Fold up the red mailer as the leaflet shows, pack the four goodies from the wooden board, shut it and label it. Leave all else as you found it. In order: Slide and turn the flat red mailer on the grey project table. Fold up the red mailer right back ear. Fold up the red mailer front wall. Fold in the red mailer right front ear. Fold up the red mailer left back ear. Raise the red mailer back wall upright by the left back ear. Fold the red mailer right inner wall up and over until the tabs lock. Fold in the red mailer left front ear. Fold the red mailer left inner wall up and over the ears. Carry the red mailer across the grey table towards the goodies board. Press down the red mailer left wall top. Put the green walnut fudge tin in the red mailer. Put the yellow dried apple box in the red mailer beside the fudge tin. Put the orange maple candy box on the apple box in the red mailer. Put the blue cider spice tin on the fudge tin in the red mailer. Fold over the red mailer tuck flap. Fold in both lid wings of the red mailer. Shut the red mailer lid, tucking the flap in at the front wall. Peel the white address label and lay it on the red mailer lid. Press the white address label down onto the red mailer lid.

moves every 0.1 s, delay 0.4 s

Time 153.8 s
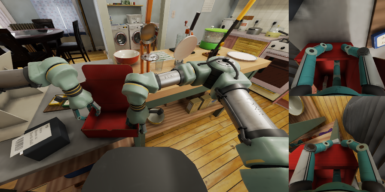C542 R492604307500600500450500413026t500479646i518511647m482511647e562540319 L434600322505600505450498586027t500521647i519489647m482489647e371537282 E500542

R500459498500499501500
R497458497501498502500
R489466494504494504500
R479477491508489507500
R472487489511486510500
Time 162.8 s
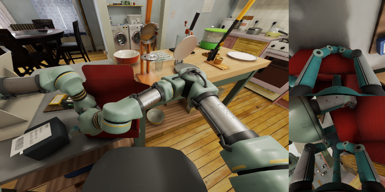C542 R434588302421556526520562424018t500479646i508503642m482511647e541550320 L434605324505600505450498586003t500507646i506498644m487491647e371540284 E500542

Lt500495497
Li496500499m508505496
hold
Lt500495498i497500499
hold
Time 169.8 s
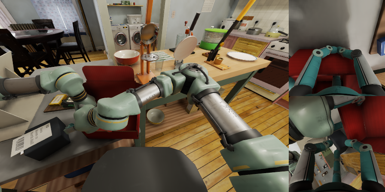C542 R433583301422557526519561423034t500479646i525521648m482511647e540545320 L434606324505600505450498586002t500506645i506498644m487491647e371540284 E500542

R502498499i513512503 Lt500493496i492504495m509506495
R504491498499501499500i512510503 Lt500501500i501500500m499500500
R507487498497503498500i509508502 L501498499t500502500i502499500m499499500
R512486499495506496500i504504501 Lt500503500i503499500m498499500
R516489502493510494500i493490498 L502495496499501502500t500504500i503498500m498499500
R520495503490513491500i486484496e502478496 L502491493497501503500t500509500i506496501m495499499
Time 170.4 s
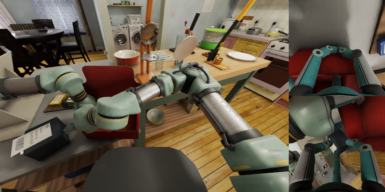C542 R433581301422557526519561423037t500479646i529524651m482511647e540544320 L434606324505600505450498586005t500507646i506497644m486490647e371540284 E500542

R521499504489515490500i487485495 L502487490496502504500t500508501i506495502
R522501505488516489500i491491496 L503485489496502505500i505496502m499501500
R521501505488516489500i496496498 L503482490497501507500i504498501m502502500
R522501505488515489500 L503481491498501509500t500501500i502499501m503502500e514479510
R522501505488515490500 L502481492500500510500e514478509
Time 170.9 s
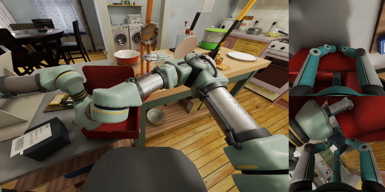C542 R441578302433568529512549414030t500479646i523515648m482511647e541535318 L434603322503600502451499587019t500516646i513493645m481488647e373538285 E500542

R522501505489515490500 L502483493500500509500
R521502505489516489500 L501488495500500506500
R521502505488516489500 L501493497500500503500
R521502505488515489500
R521502506488515490500
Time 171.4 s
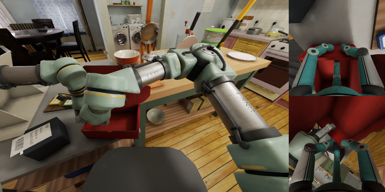C542 R450580305452583529497531405027t500479646i519511647m482511647e542530317 L434596319490600500452495588022t500519646i516491647m483490647e377529288 E500542

R522502506488515489500
R522502506488515489500
R522504507489515489500
R523506508489515490500
R525510510489515490500
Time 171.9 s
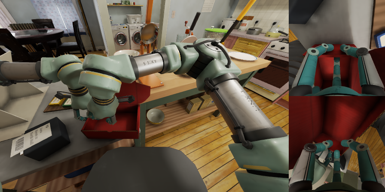C542 R460582307473594521478515404027t500479646i519511647m482511647e543527316 L434595318488599500452494588022t500519646i516491647m483490647e379528289 E500542

R527514511489515490500 L501499499
R526520511490513491500
R523525509491511492500
R515531505495507495500
R508535502
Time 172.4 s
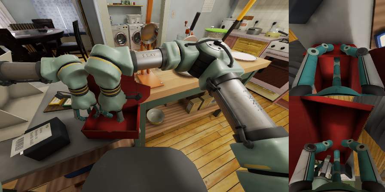C542 R471586311492599508457504410027t500479646i519511647m482511647e545528317 L434595318488599500452494588022t500519646i516491647m483490647e379528289 E500542

R503535500
R501532499500500500500
R501524499
R501517499
R501511499
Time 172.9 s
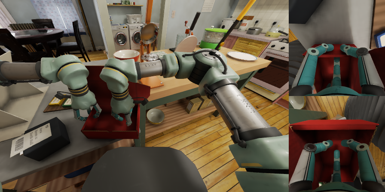C542 R477600313500600500448500414027t500479646i519511647m482511647e548537319 L434595318488599500452494588022t500519646i516491647m483490647e378528288 E500542

R501508499
hold
hold
hold
Ri499500501
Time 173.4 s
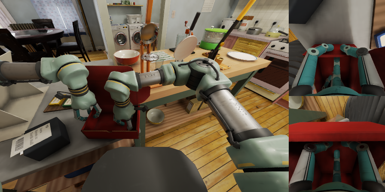C542 R477607314499600500448500414026t500479646i519511646m482510646e547542320 L434595318488599500452494588022t500519646i516491647m483490647e378528289 E500542

Rt500500501
L502500500
hold
R501507499
Ri498500501 L501499500
Rt500499501m499500501
hold
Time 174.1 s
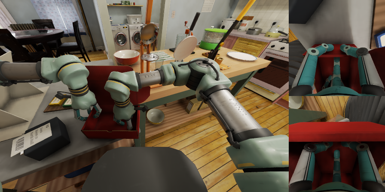C542 R477607314499600500448500414026t500479647i519511646m482510647e547542320 L434595318488599500452494588022t500519646i516491647m483490647e379528289 E500542

Rm499501500 Lt500496500i496502500m504502500
Li495502500m504503500
R501506499t500499500 Lt500495500i495503500m504503500
Lt500495500i495503500m500501500
L502499499t500495500i499500499m500500499
Rm500500501 L502500499t500494499
Lt500494499
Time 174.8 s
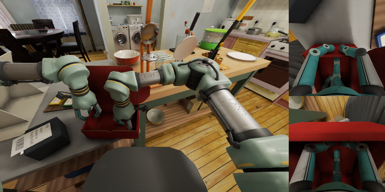C542 R477607314500600500448500414026t500479647i519510647m482511646e547541320 L434595319488599500452494588015t500515647i513493647m486492647e379528289 E500542

L502499499500500498500t500493499
L501499499500500496500t500493499
L500499499500500490500t500493496i494503497m506503497
L500499499499500485500t500483490i481511489m519511489
Rm500501500 L499498498499500481500t500474482i471516478m529517478
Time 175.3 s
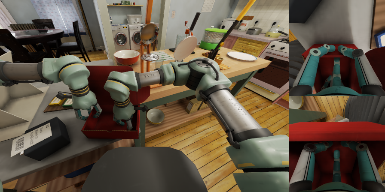C542 R477607314500600500448500414026t500479646i518510647m482510647e547542320 L435595319488599501452494587012t500511648i512493646m485491647e379528289 E500542

L500497499500501481500t500472480i471515475m532519474
Ri498502500 L501497499500501486500i474513477
Rt500500501
L502497499500500497500
L503497499
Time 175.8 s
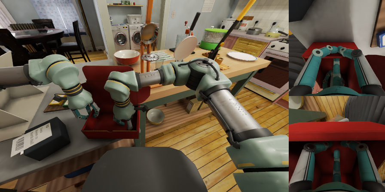C542 R477607313500600500448500414026t500479646i519510647m482510646e548542320 L434595319509600500452505587003t500508646i506499643m487491646e370535281 E500542

Rm500500501
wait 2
Ri498501501 L501499499500500500500
Ri499501501
Rt500498501m499499501
Ri500501501
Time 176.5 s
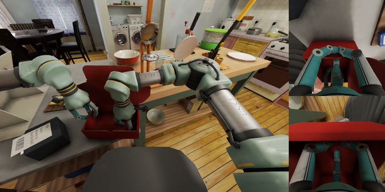C542 R477607314500600500448500414025t500480647i517511646m482511646e548541320 L434595319515599500452507587003t500507646i506499643m487491646e368537279 E500542

L501499499500500500500
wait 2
Ri501501501 Lt500475482i476511478
Rt500498501 Lt500476482
Rm498499501 L501499499500500500500i476510479
Lt500477482i477510479
Rt500497501i502501501 Li477509479
Lt500478483
Rt500491501i508504501m492502501 L501497499t500482485i480507482m529518477
R502505499t500488500i510506500m490503500 L503495499500501499500t500504497i500496497m510508492
R502503500t500487501i511507501m489504501 L504494499500502498500t500530503i530478506m480490501
